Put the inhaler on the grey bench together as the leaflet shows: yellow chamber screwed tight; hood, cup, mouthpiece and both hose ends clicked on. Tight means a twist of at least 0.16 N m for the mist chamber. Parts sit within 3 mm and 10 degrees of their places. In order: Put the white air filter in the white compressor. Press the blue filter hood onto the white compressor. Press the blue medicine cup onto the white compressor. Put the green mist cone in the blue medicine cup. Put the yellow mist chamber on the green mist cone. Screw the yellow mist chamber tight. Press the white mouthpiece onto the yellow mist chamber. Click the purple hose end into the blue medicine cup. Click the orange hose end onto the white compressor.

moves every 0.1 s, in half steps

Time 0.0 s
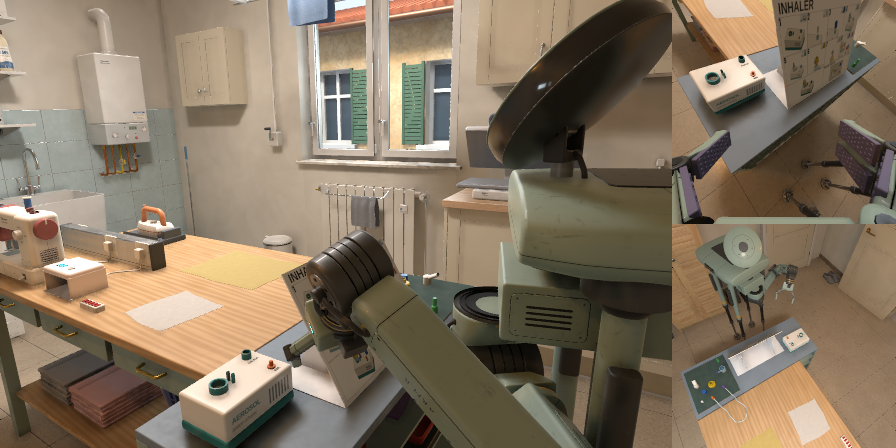C514 R499584400493572569593480530120e561596316

hold
B500499496
B499495486
B498490471
B497485457
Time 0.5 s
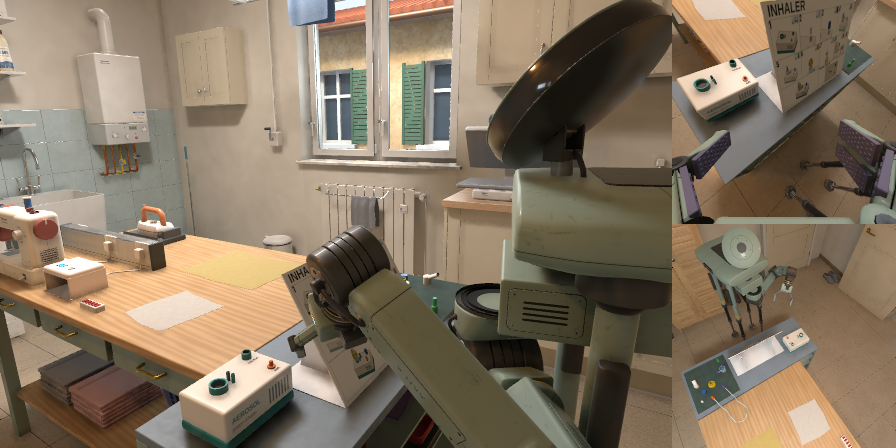C514 R501584408497572570595480525120e559596319

B495481444
B494477435
B494475429
B494474426
B494475427
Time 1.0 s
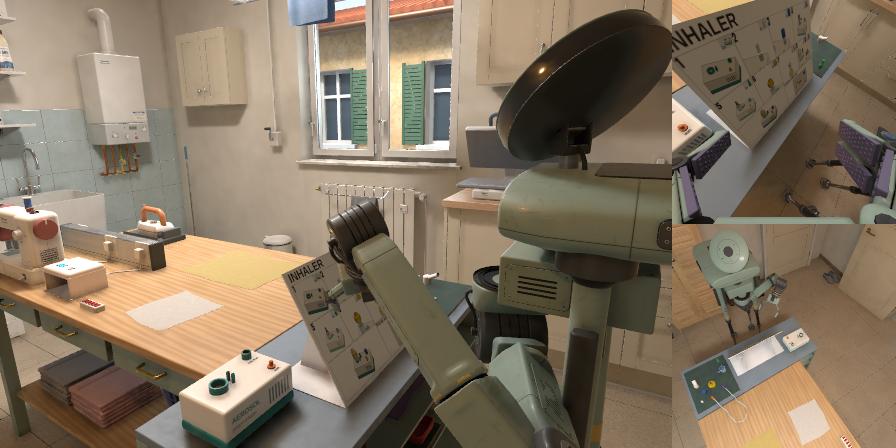C514 R514584441512572568598480504120e552596344

B494476428
B494478434
B495481444
B496484456
B498489469
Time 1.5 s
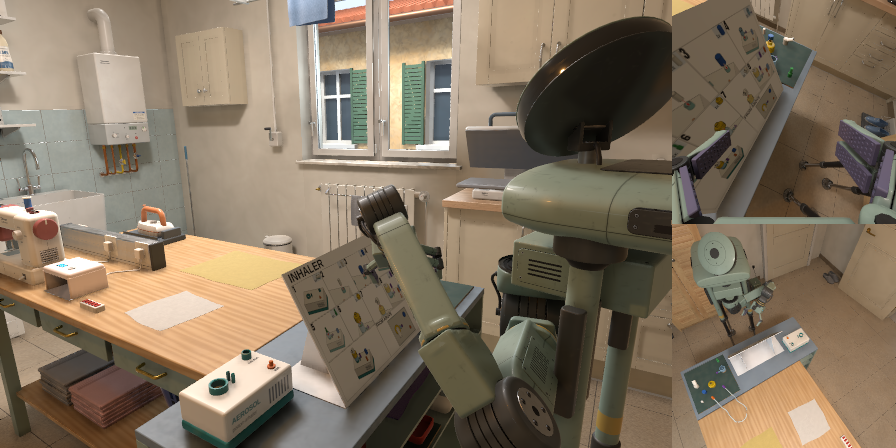C514 R536584472527572564596480481120e550596367

B499494483
hold
hold
hold
hold
R500498500
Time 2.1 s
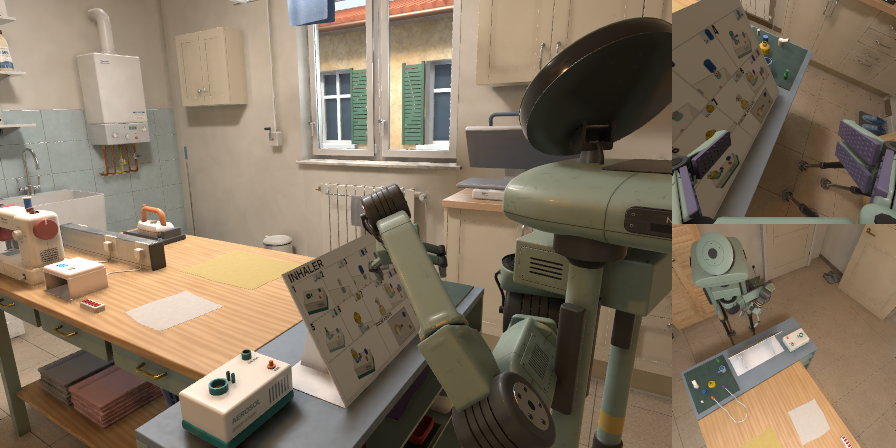C514 R538584474528572564596480480120e550596371

R500492500
R500482500
R500472500
R500466500500500500460
R500474500500500500460
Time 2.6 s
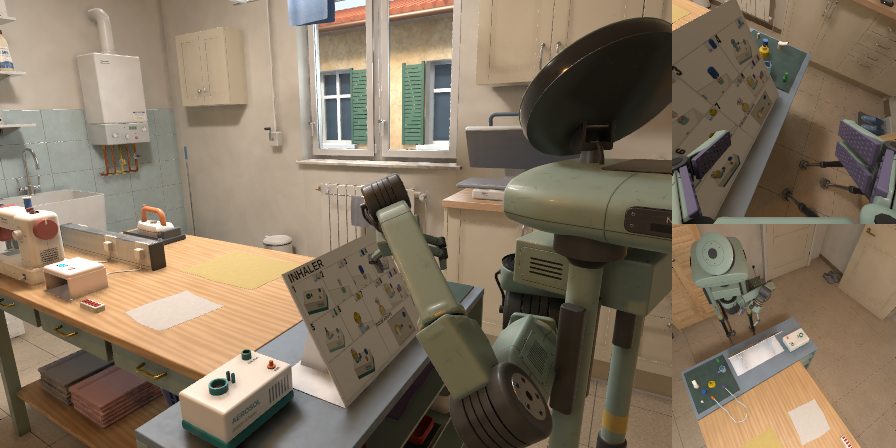C514 R538579474528572563596480480120e549592372

R499484502500500500460
R500492500500500500460
R500496500500500500460
R500500500500500500460
R500500500500500500460
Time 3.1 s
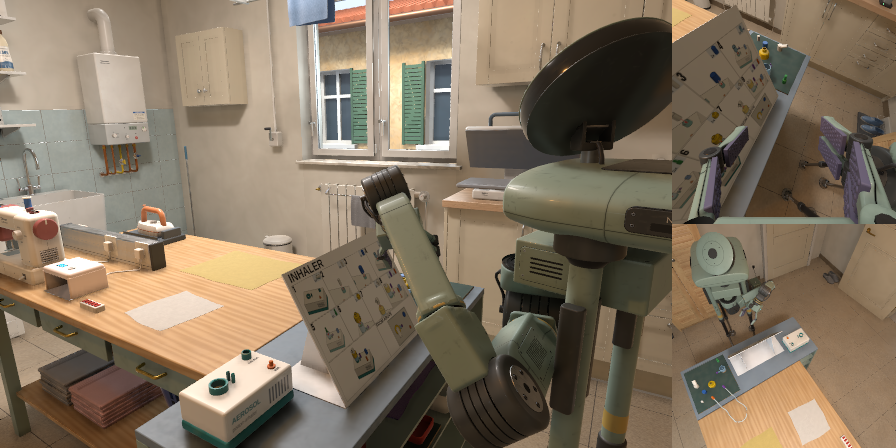C514 R538577474528572563596480480083e548590372

R500500500500500500460
R500500500500500500460
R500500500500500500466
hold
hold
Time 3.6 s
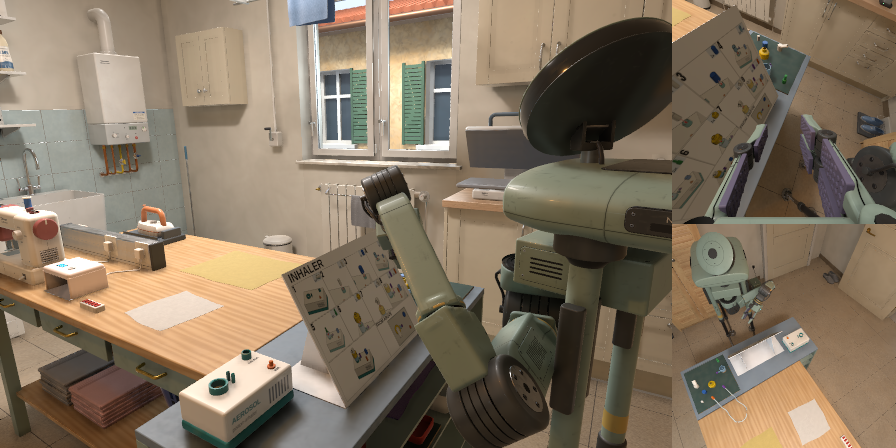C514 R538577474528572563596480480037e548590372

hold
hold
hold
R501494502501502498500
R502488507503502497500
R503480511503504495500
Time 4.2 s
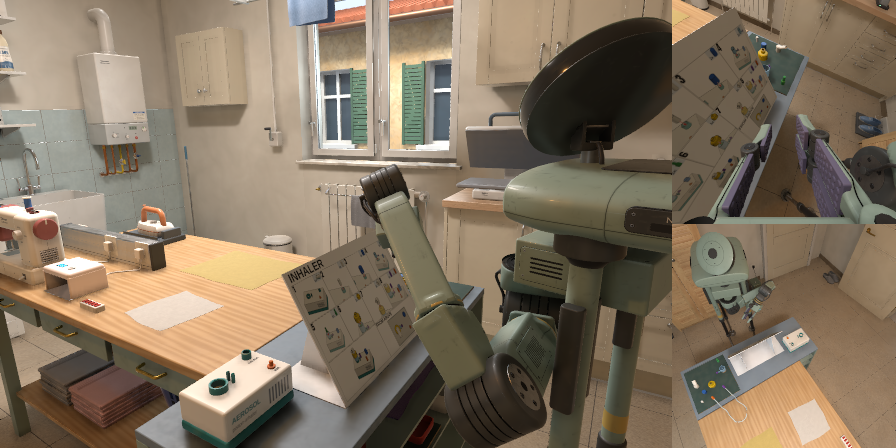C514 R538575475530571564595479479030e547590373

R505474514502504492500e473496518
R506468516503506490500e465496524
R509462519505508489500e461494529
R513454522505510487500e458492533
R515448522504510485500e450492543
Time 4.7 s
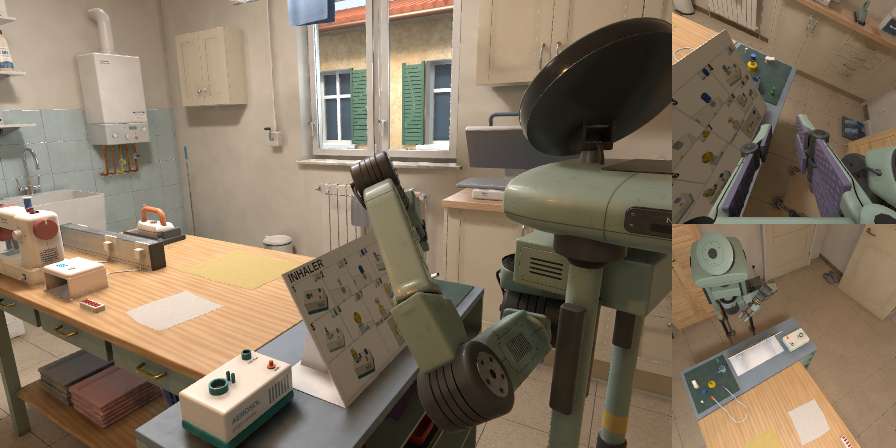C514 R540568479538567564592473473030e539588379

R516442525505512481500e449492546
R518434525506516479500e444490556
R523430525504518478500e442488563
R525424523504520476500e442488570
R528420520503522474500e442490578
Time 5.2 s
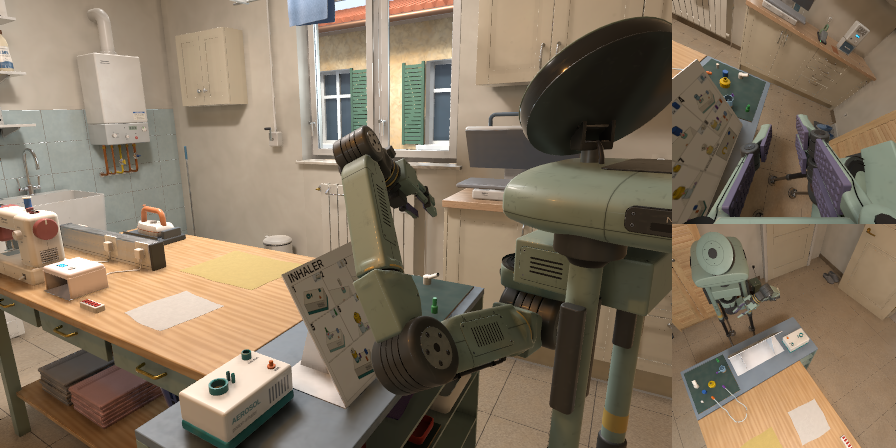C514 R545549486559555559580457459030e524585394

R529416516501526473500e445488585
R531412514501528473500e446486595
R530410510499532471500e451488601
R528406503498534468500e458484605
R525408498495538470500e465484609
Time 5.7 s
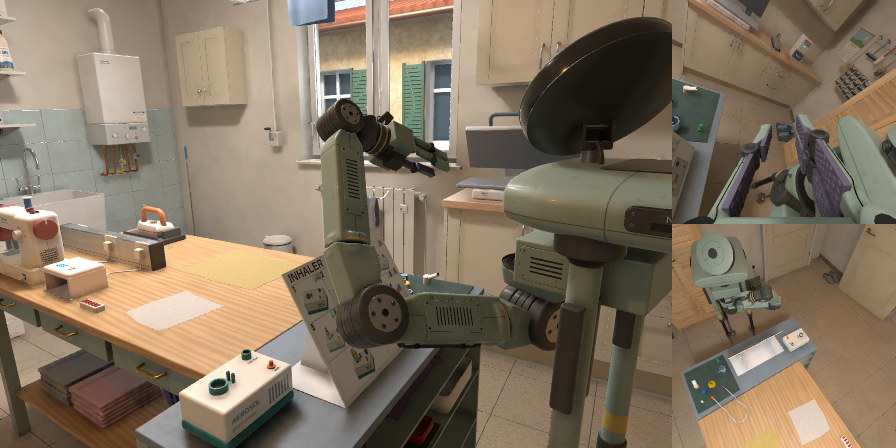C514 R552526488584538540555440442030e511580418

R522406493495542470500e471482619
R515410490493544471500e479486621
R508410486491546471500e487486627
R502414484489548472500e496486625
R493418486488552474500e507486630
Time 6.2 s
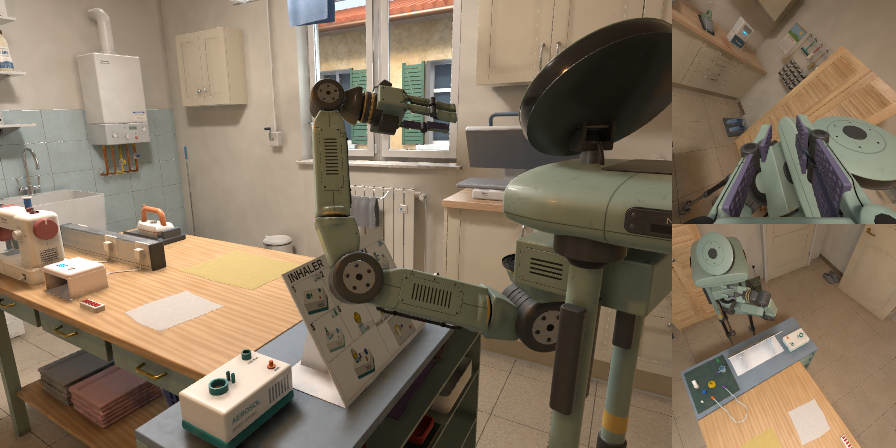C514 R556503485599516501513427433030e507575449

R483424487488554476500e517484626
R474430489488558476500e525486624
R466438495487558478500e533486618
R460446502486558482500e542488616
R456452511488558484500e550484610
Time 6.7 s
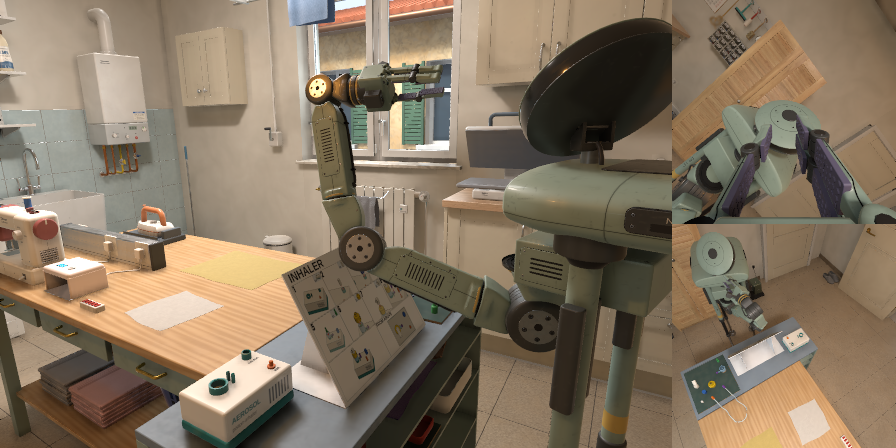C514 R548486483588496453468422447030e514571480

R451460522488560484500e555484605
R450468532489558487500e561486597
R450476541490558489500e567486590
R452482549492558490500e570486580
R454490556492556490500e571488576
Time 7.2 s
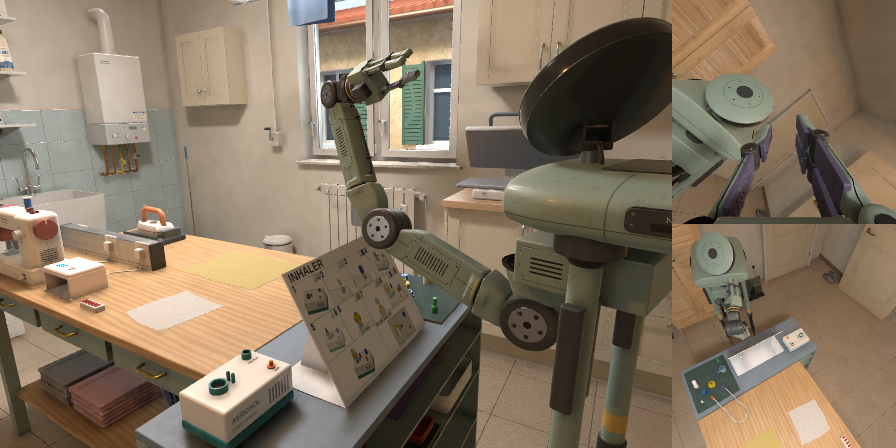C514 R535478492553482417440423478030e530566504

R461496562494552492500
R468500568493552494500
R475504570495548495500
R481508572498544493500
R486510571498540493500
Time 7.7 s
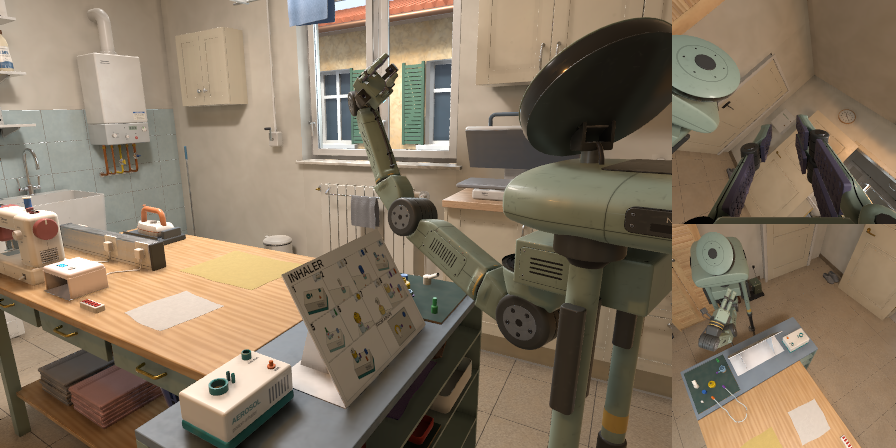C514 R527479510512476404432427510030e547563518

R493510566497536495500
R496512561499534496500
R499514558499530496500
R503512550499526496500
R503510542499522498500
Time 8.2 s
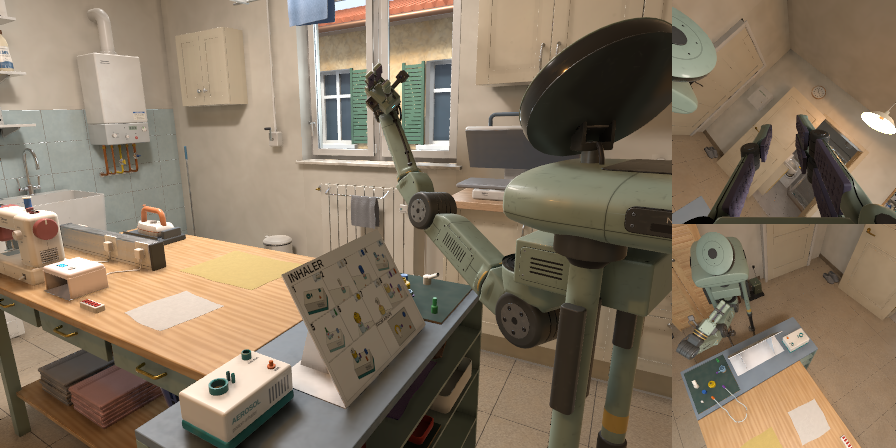C514 R527482525484475405435430530030e560561524

R505508535501518498500
R504508526501512498500
R502504515501508498500
R502502509
hold
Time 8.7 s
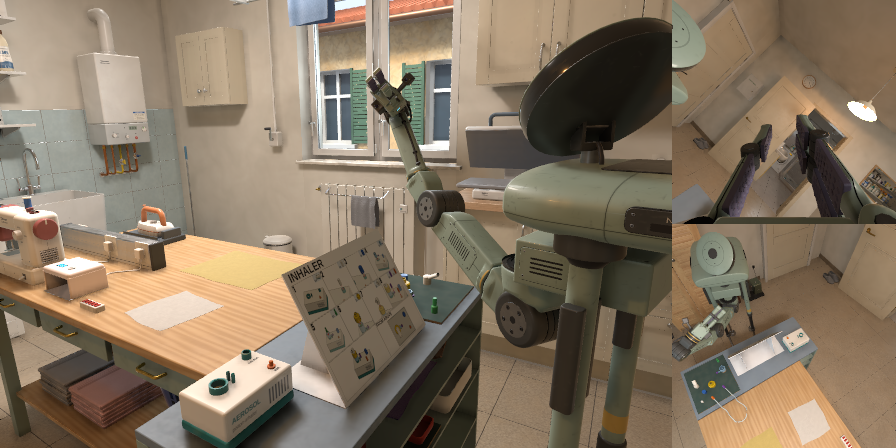C514 R527483531474475407437431536030e565560526

R500500500
hold
hold
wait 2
R496500499500502500500
R489504501502506499500
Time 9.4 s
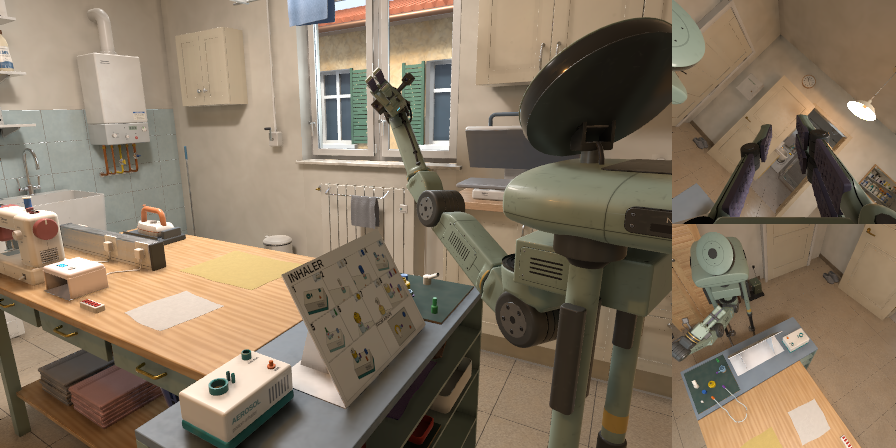C514 R527483531473475407438431537030e565561526

R479508503507512498500e514496504
R466514503511520497500e517498505
R455520507514528495500e517504506
R443532514519534492500e519504507
R432542522523540492500e522506512
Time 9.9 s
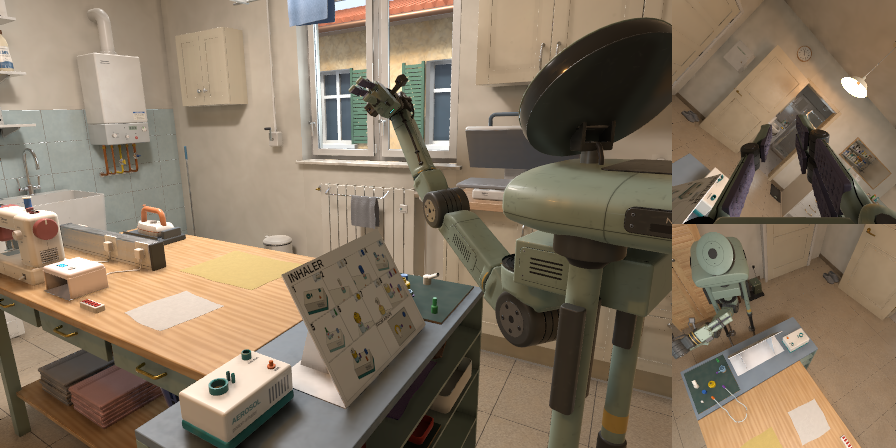C514 R516489533452488413443429541030e568561527

R428554531529542491500e526506511
R422572546536546489500e530506512
R424588563541548484500e535502509
R430606579546548481500e536508512
R439624598551548478500e540510515
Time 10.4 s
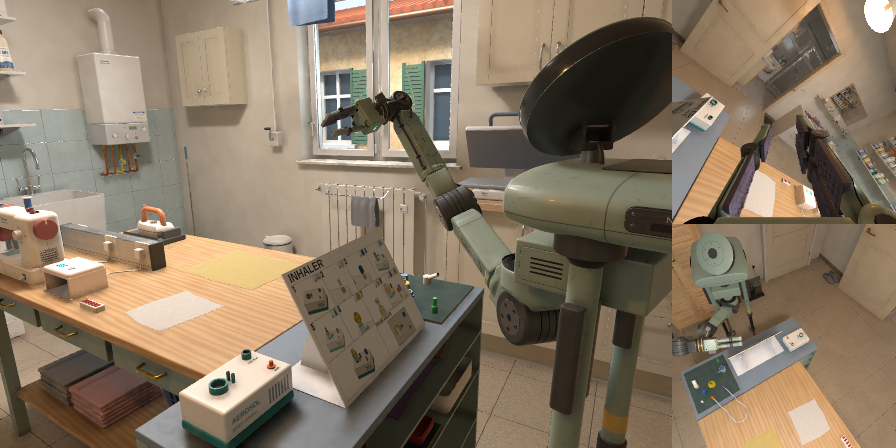C514 R496511548422522441450421536030e576562530

R454638612556544475500e542512515
R474652623560538470500e542512513
R498660632559532464500e543512511
R523670640561528458500e546512512
R547672643557522455500e551514509
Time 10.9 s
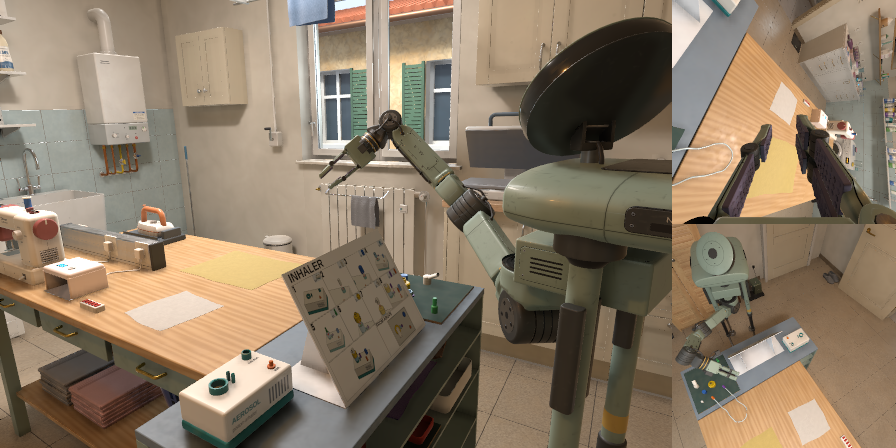C514 R494551581425565487434426511030e586566533

R569672638554516450500e552514507
R592668632551508449500e550514507
R605656619545502448500e549514503
R617646607538500448500e544514505
R619632591532498448500e543510501
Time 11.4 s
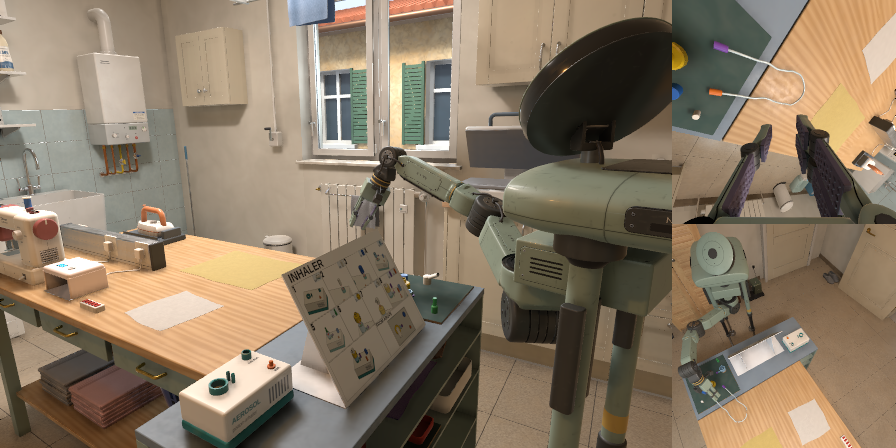C514 R519592612460589521408461490030e598570535

R619616575525494453500e539510500
R611598558519492458500e535508499
R600582545514494464500e529508499
R582564534510494471500e523506500
R566548524506494477500e516504500
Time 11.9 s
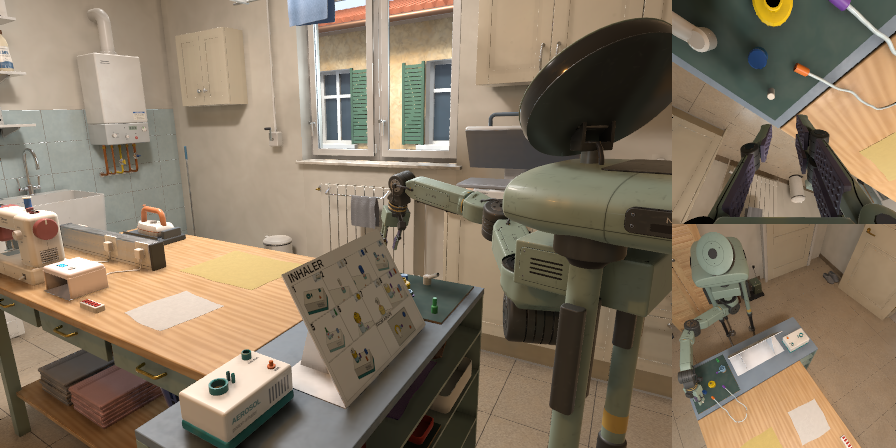C514 R545614625488594532402494480030e607572535

R544530514504496485500
R525518509503498490500
hold
hold
hold
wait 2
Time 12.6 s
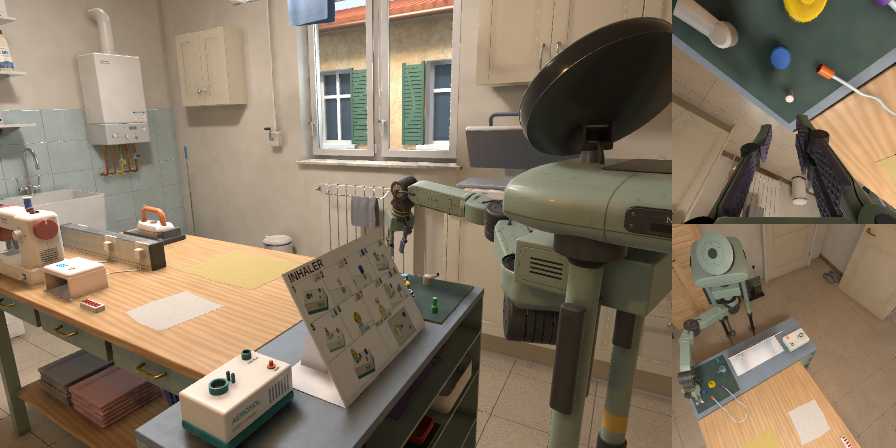C514 R549618627493594534402500479030e608573535

R499500498
hold
hold
hold
R500508500
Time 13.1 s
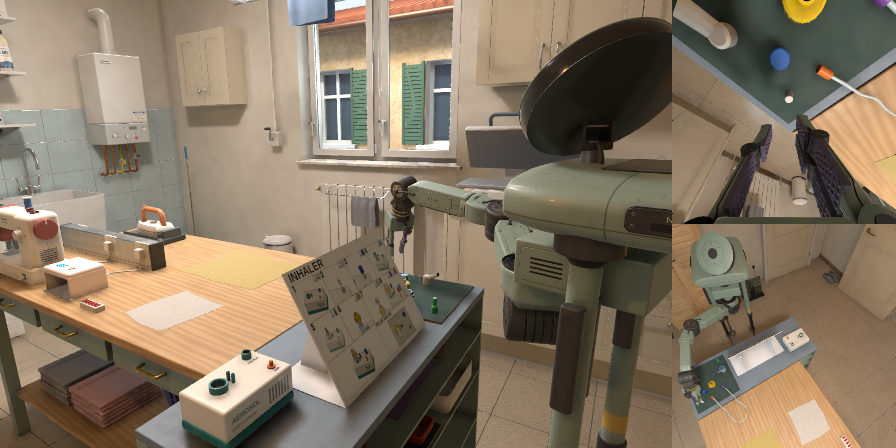C514 R549618626493594534402500479030e608573535

R500518500
R499528502
R499532502500502500500
R500528500
R500518500
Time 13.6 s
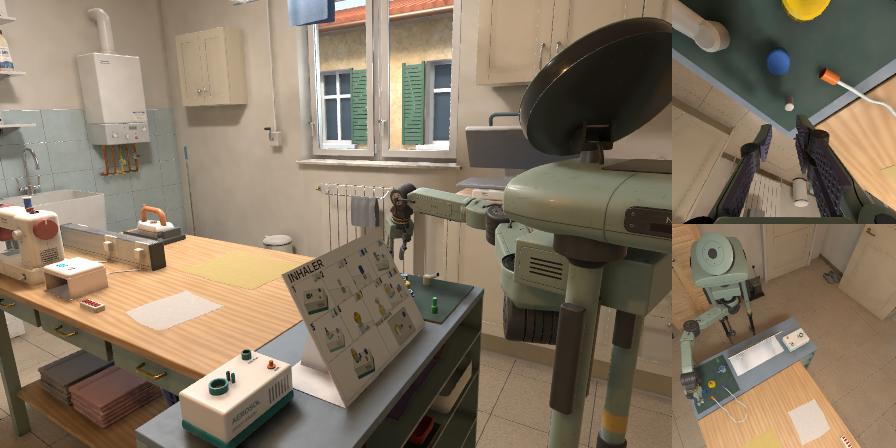C514 R549624626493594534402500480030e609575536

R500508500
hold
hold
hold
R497506497
R493514494
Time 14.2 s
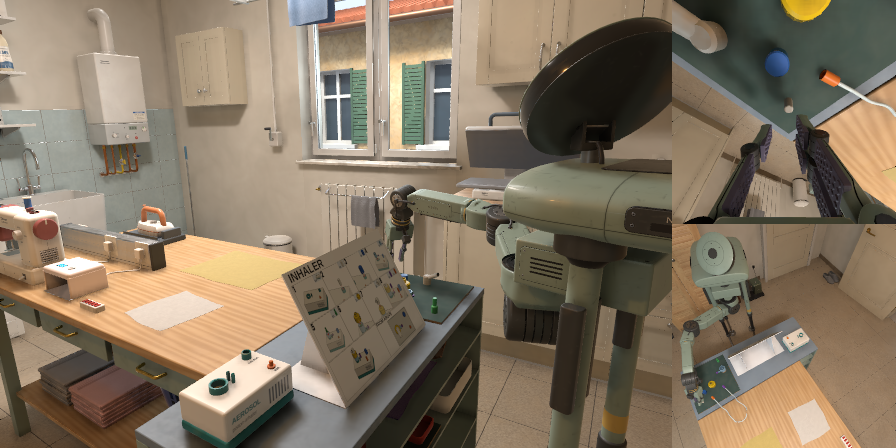C514 R548626626493594534402500480030e610576536

R493526494
R493532494
R495534497500498500500
R496530499
R500522500
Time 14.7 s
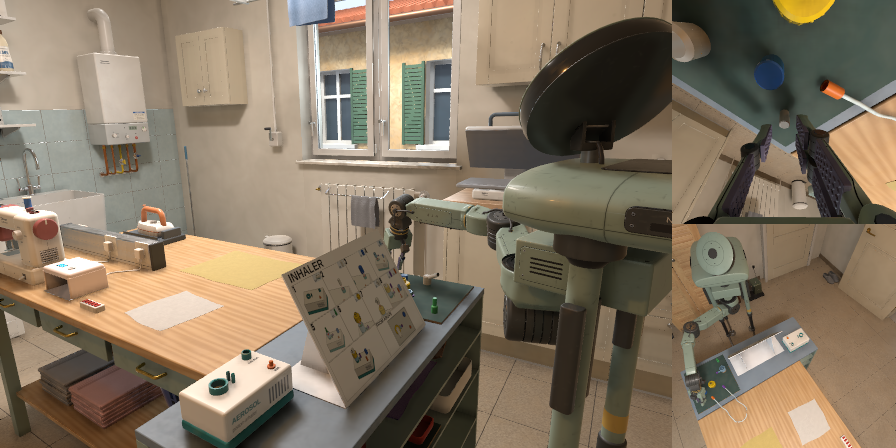C514 R547633625493594534402500479030e611579536

R500516500
hold
hold
hold
R500500500500500500470
hold
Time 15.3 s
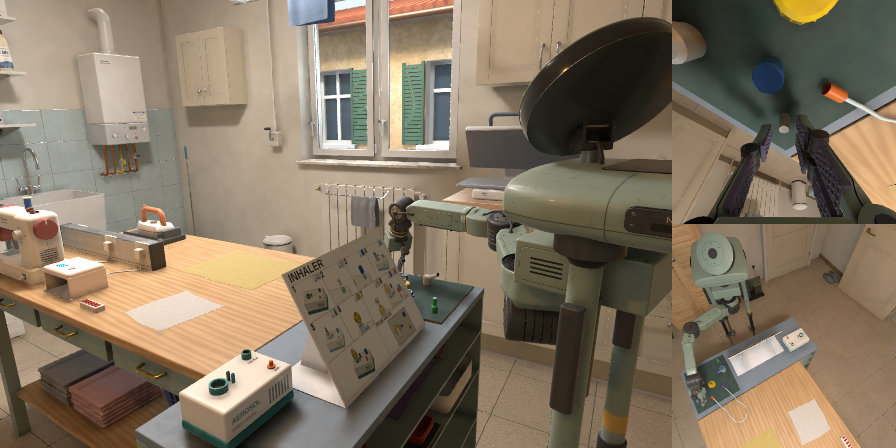C514 R547635625493594534402500479029e611580536

hold
hold
hold
hold
hold
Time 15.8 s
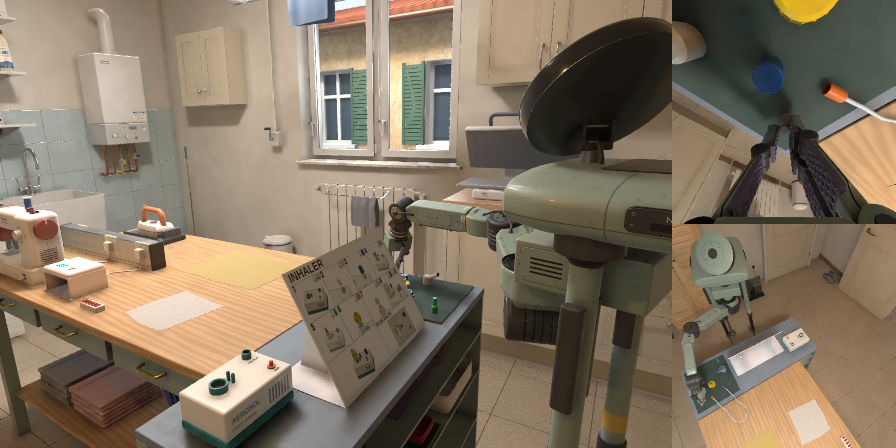C514 R547635625493594534402500479013e611580536

hold
R500494500
R501486498
R501476498
R500470500
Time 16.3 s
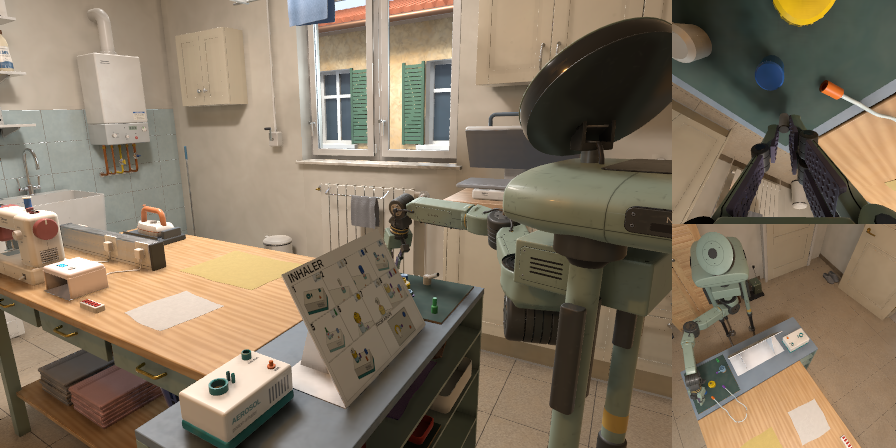C514 R547631625493594534402500479013e611579536

R499470502
R498476499
R500486500
hold
hold
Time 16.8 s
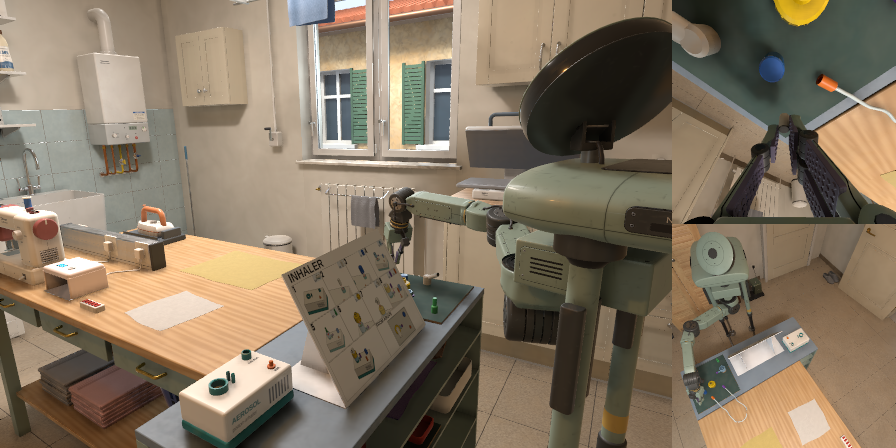C514 R547627625493594534402500479013e610577536

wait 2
R495490497499504502500
R486478490500510506500
R464464472502520515500
R447456457504532524500
R430450444504542532500
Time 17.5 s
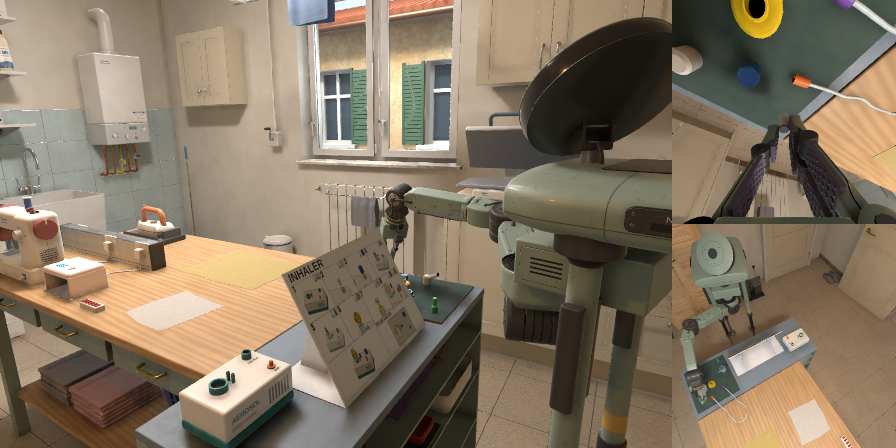C514 R540621620489592537401490493013e612573534

R423452438503548536500
R417454437500548539500
R418454435500548541500e506486493
R418454435499548545500e504500499
R416456435497546545500e496496499
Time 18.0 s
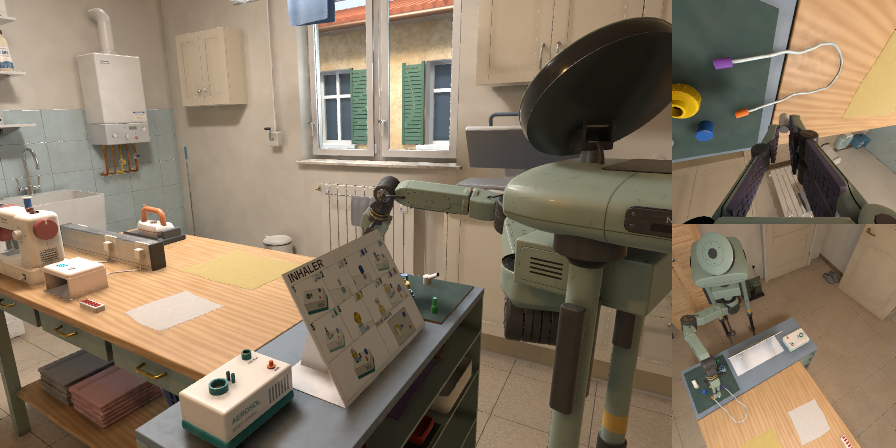C514 R520608603475585546416457533013e614568532

R418458433495542542500e487494501
R419458429494538540500e480506507
R420460425492534537500e475512510
R422466426491528533500
R424468420491522527500
